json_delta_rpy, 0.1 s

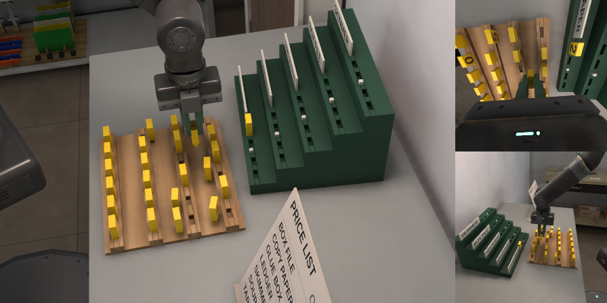R 429 -269 106, 0 0 -100, 91 -42 0, 11. Base. Camera 49 -1020 901, 36 60 -72, 82 -57 -6

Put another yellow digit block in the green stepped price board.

{"arm": {"position": {"x": 20.7, "y": -6.6, "z": 1.3}, "rotation": {"roll": 0.2, "pitch": 0.3, "yaw": -1.4}, "grip": 0.00}}
